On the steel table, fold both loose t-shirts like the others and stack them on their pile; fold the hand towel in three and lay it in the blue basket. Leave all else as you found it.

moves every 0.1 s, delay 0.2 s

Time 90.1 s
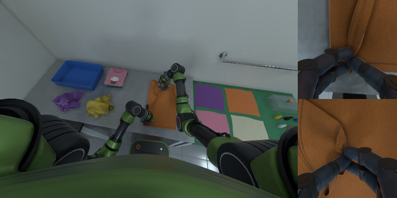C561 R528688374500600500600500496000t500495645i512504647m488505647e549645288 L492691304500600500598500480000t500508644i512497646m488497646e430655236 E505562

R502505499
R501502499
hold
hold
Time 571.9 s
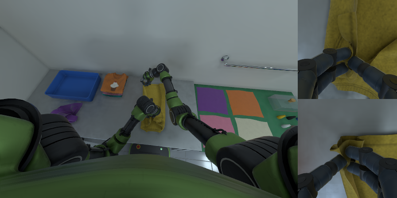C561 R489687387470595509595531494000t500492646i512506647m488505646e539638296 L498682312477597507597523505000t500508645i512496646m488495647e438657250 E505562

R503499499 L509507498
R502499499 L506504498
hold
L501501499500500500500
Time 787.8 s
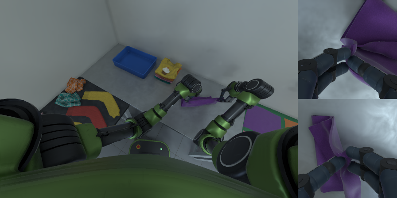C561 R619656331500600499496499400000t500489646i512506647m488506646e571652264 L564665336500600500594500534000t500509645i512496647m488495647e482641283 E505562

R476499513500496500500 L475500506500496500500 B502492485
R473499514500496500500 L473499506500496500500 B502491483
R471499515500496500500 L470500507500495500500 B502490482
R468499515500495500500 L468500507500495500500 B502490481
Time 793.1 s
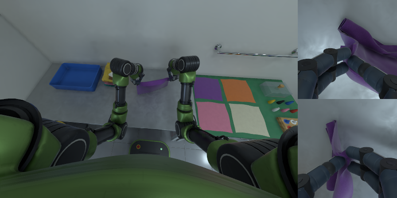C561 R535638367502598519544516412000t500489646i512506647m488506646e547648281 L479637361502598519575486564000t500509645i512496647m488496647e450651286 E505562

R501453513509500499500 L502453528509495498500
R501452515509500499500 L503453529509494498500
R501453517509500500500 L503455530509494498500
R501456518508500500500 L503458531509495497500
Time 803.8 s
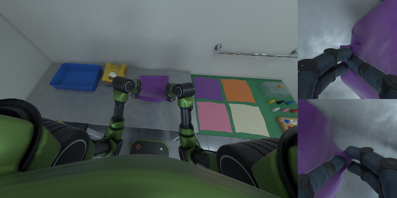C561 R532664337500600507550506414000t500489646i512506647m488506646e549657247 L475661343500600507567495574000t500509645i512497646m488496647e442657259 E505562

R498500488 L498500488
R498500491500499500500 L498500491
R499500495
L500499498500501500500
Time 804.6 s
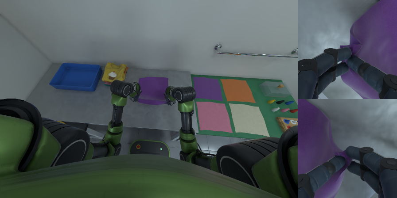C561 R531664332500600507552506414000t500489646i512506647m488506646e550657242 L474661338501600507568495573000t500509645i512497646m488496647e441657255 E505562

R500501495 L499501495
R499502492500499500500 L499502492
R498503489 L498504489500501500500
R498505485500498500500 L498505485
R498506482 L497506482500502500500
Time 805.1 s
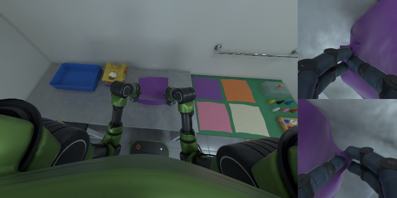C561 R531665331500600507552506415000t500489646i512506647m488506646e550657240 L474661337501600507568495573000t500509645i512497646m488496647e440657253 E505562

R497507480500498499500 L497507480
R497507480 L497507480500502500500
R497507480500498500500 L498507480500502500500
R498507481500498500500 L498507481500502500500
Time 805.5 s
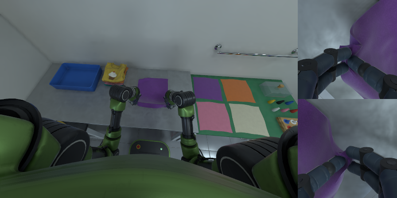C561 R530667326500600507553506416000t500489646i512506647m488506646e551657235 L473663332501600507570495572000t500509645i512497646m488496647e439657247 E505562

R498506483 L498506482
R498505484500498500500 L498505484500501500500
R498504488 L498504488
R498503492 L499502492500501500500
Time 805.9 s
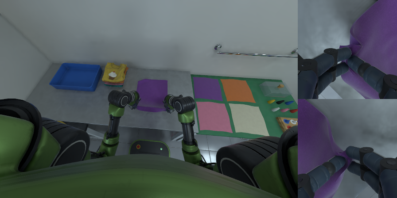C561 R529669319501600507555506417000t500489646i512506647m488506646e553656226 L472666325501600507571495570000t500509645i512497646m488496647e435656238 E505562

hold
R500500497
L500500499
hold
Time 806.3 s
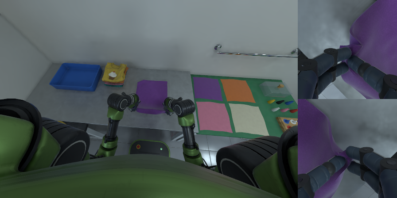C561 R528670317500600507556506417000t500489646i512506647m488506646e554655224 L472667323501600507572495570000t500509645i512497646m488496647e435655236 E505562

hold
R500501498 L499501497
R500502496 L500503495500501500500
R500505492499499500500 L500506490
R501507488 L500509486499502500500
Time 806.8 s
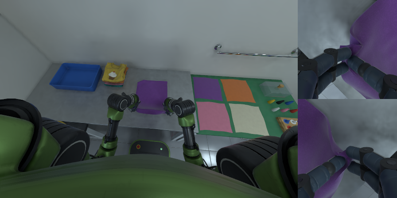C561 R528671316500600507556506417000t500489646i512506647m488506646e554655223 L471668322501600507572495569000t500509645i512497646m488496647e434655235 E505562

R501511484499498500500 L500512481499502501500
R501513480499498500500 L500515478498502501500
R501515479498497500500 L501517475498502500500
R501515478498497500500 L501518475498503500500
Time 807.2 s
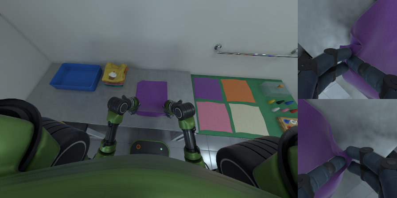C561 R528674312500600506558504418000t500489646i512506647m488506646e556654217 L471671317500600506573496568000t500509645i512497647m488496647e431653229 E505562

R501516479498497500500 L500519475498503500500
R500516479498497500500 L500520476498503500500
R501516480498497500500 L500520476498503500500
R501516482498496500500 L501519478498504500500
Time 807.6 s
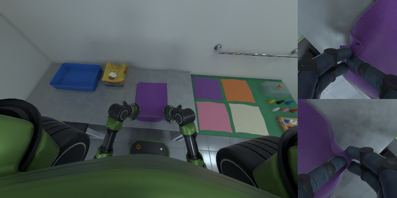C561 R529679306500600504560503420000t500489646i512506647m488506646e557652211 L471677310500600503575498566000t500509645i512497647m488496647e428651222 E505562

R501514484498497500500 L501517481498503500500
R500512487498497500500 L500515484498503500500
R500509490 L500511488
R501506493 L500507493
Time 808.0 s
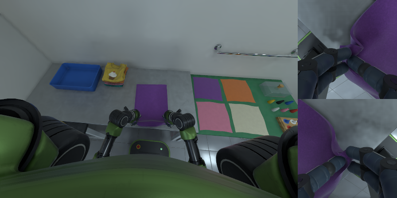C561 R529684299500600501563501423000t500489646i512506647m488506646e559649204 L472684302500600501578500563000t500509645i512497647m488496647e422646214 E505562

L500504496
hold
R500500500
hold
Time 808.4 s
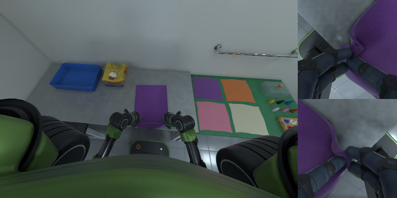C561 R529686297500600500564500423000t500489646i512506647m488506646e560648202 L471686300500600500579500562000t500509645i512497647m488496647e420645213 E505562

hold
hold
R500500500
R500500501 L500500501
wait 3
R500500500
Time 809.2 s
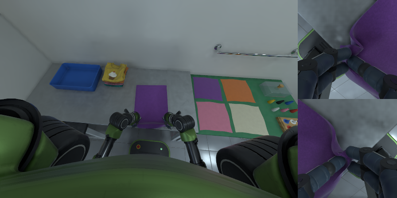C561 R529686298500600500564500423000t500489646i512506647m488506646e560648202 L471686300500600500579500562000t500509645i512497647m488496647e421645213 E505562

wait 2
L500498501
R500498501499500500500 L500497501
R500496503 L500495502499500500500
R500494505 L500493502
R500492507498501500500 L500491504498499500500
R501490508 L500489506498499500500
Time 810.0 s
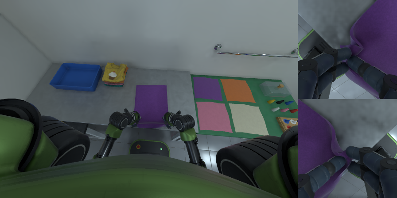C561 R529686298500600500564500423000t500489646i512506647m488506646e559648203 L472685300500600500579500562000t500509645i512497647m488496647e421646213 E505562

R501488511497502500500 L501486508497499501500
R501487513497502500500 L501484510497499501500
R500486516496502500500 L501483513496498500500
R500485518496502500500 L500482515496498500500
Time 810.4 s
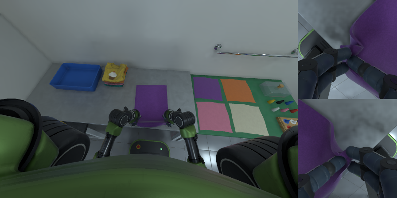C561 R529683301500600498563498422000t500489646i512506647m488506646e558650208 L472682302500600498578502563000t500509645i512497647m488496647e424648217 E505562

R500486520495503500500 L500483518495497500500
R501486522494503500500 L500484520494497501500
R500487523493503500500 L500486523493497501500
R500488524492503499500 L500486526492497501500
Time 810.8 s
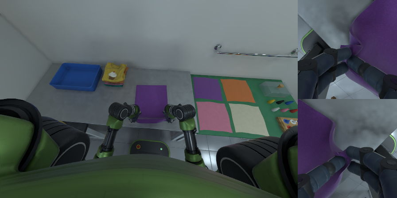C561 R529678306500600493561495421000t500489646i512506647m488506646e555654218 L472676307500600493576505564000t500509645i512497647m488496647e429652225 E505562

R500490524491503499500 L501488528491497501500
R501491525491503499500 L500490530491497501500
R501494525491503500500 L500494530490497501500
R501498526491503500500 L500497531490497501500
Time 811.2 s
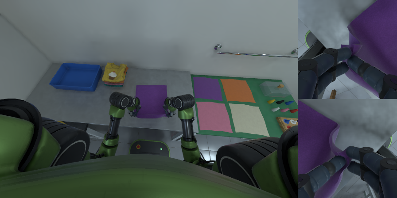C561 R529674315499598482557486419000t500489645i512507647m488506646e551657238 L472671316499598483574513567000t500509645i512497647m488496647e438657245 E505562

R500503527490503499500 L500504531490497501500
R500508528490503499500 L500510531491496501500
R500512528490503499500 L500516531491496502500
R501515527490503499500 L501518531491496502500
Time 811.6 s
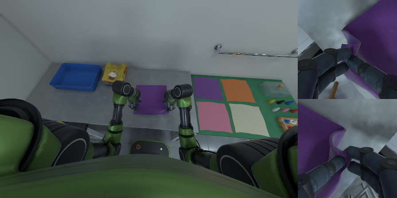C561 R530673324499596471555476420000t500489645i512507647m488506646e549656252 L472671327499596471571522567000t500509645i512497647m488495647e442657260 E505562

R501516525491502499500 L501519529491497502500
R501516523493502499500 L501519526492497501500
R500515521494502499500t500517492 L500518523494498501500
R500515518495502499500 L500517520495498501500
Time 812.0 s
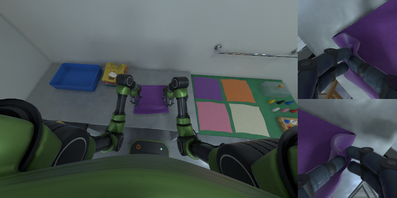C561 R530679333498591460552466421000t500489645i512507647m488506646e548654263 L473677337498592460567531567000t500509645i512497647m488495647e445655272 E505562

R500514515496502499500 L500516518496498501500
R501513513497501500500 L500515515497499501500
R501512511497501500500 L500513512497499500500
R501510509497501500500 L500511510498499500500
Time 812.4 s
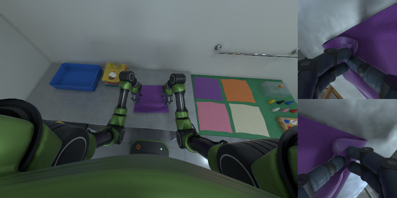C561 R530684339498589454550461423000t500489645i512507647m488506646e548652270 L473683344498589454565537566000t500509645i512497647m488495647e446653278 E505562

R501508506 L500509508498499500500
R500506505499501499500 L500507506
R500504503 L500505503
R500503502 L500503501
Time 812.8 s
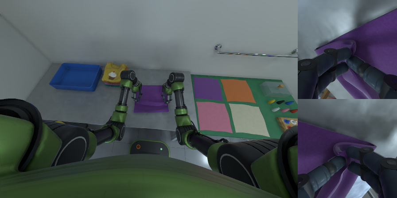C561 R531687342498587451549458424000t500489645i512507647m488506646e547651273 L473687348498587451565539566000t500509645i512497647m488495647e446652281 E505562

R500501500500500500500
hold
hold
hold
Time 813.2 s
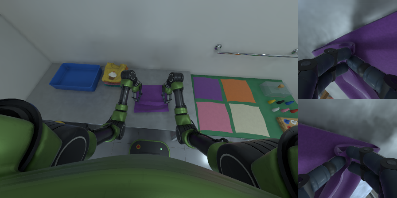C561 R531689343498587450549457424000t500489645i512507647m488506646e547651273 L473688348498587451564539566000t500509645i512497647m488495647e446652282 E505562

hold
hold
R501499498 L500499499499500500500
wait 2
R500500499
hold
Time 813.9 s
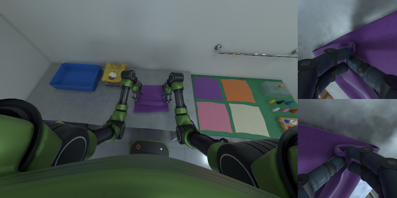C561 R531688343498587450549458424000t500489645i512507647m488506646e547651273 L473688348498586450564540565000t500509645i512497647m488495647e446652282 E505562

hold
R500499498 L500500498
R500499496 L500499497501500500500
R500498493501500500500 L500499496502500500500
R500498490502499500500 L500498495
R500497488 L500497494502500500500
R500497488502499500500 L500497493503500500500
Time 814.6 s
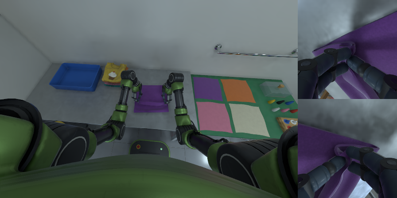C561 R531688342498587451549458424000t500489645i512507647m488506646e547652272 L473688348498587451564539566000t500509645i512497647m488495647e446652281 E505562

R500498488502499501500 L499498493
R500498488502499501500 L499498493502500500500
R500499490502500500500 L499498495502500500500
R500499493502500500500 L500498496
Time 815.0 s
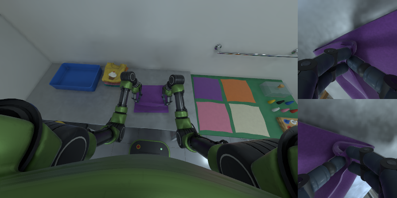C561 R531688338498588453550460423000t500489645i512507647m488506646e548653267 L473688346498588453565537567000t500509645i512497646m488495647e446654278 E505562

R500499496501500500500
R500499498
hold
hold
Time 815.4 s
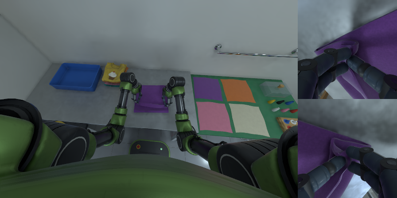C561 R531687336498589455550462422000t500489645i512507647m488506646e548654265 L473687345498589455565536568000t500509645i512497646m488495647e445654277 E505562

R500500501501500500500 L500500501501500500500
R500500503 L500500502
R500501506503500500500 L500501504503500500500
R500501508503500500500 L500502505504500500500
R500502508504500500500 L500502505
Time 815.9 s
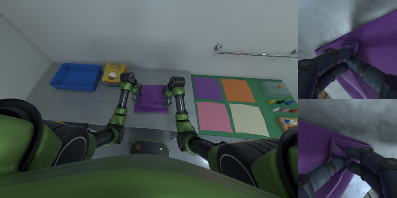C561 R531688337498590455550462422000t500489645i512507647m488506646e548654265 L473688346498589455565535568000t500509645i512497646m488495647e445654277 E505562

R500501506 L500501505503500500500
R500501504502500500500
hold
hold
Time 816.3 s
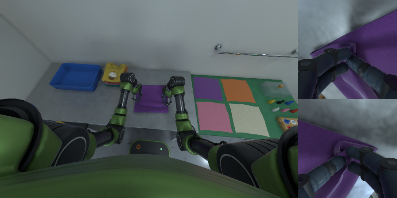C561 R531688340498591459550465421000t500489645i512507647m488506646e548654266 L473688348498591459565533569000t500509645i512497646m488495647e445654277 E505562

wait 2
Rt500514493i500489494m500490495 Lt500486493i500509495m500510495
R500499499501500500500t500503497i500500498m500501498 L500500499501500500500t500498497i500498498m500499498
Rt500491499i500513499m500513500 L500500499502500500500t500511500i500484500m500486500
R501499498502500499500t500486501i500516500m500517501 Lt500516501i500481500m500482500
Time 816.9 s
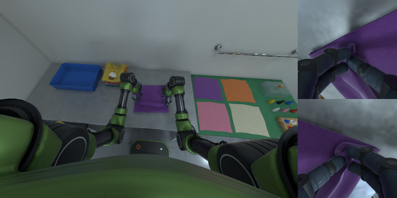C561 R531688340498591460550466420001t500489645i512507646m488507646e548654266 L473688348498591459565532569000t500509645i512495646m488494647e445654276 E505562

R501499498503500499500t500485501i500516500m500516501 L500499499503499500500t500516502i500482501m500483501
R500499499504501500500t500492501i500508501m500508501 L500499499504499500500t500508500i500491500m500491500
R500499500505501500500t500498500m500503500 L500499499505499500500t500503500i500497500
R500500500506501500500 L500499500506500500500
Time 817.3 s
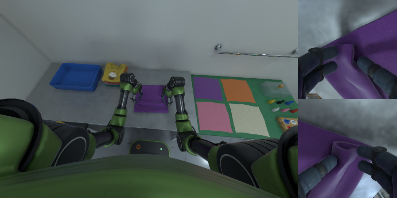C561 R531688340499592462550467420030t500475645i512523646m488523646e548654265 L473689348499592462564530570029t500524646i512477646m488478647e445654275 E505562

R500500501507500500500 L500499500507499500500
R500499501507500500500 L500499501507499500500
R500499502508501499500 L500499502508499501500
R500499504509502499500 L500499503509498501500
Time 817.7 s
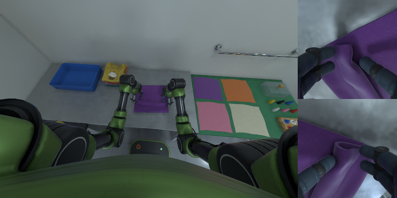C561 R531688341498595468549473417032t500475645i512524647m488524647e548655262 L473688348499595468564525573032t500525645i512476646m488476647e445655272 E505562

R500500509510502499500 L500500506510497501500
R500500515511503500500 L500499510511497500500
R500500521512503499500 L500500515512497500500
R500499526512503499500 L499500519512496500500
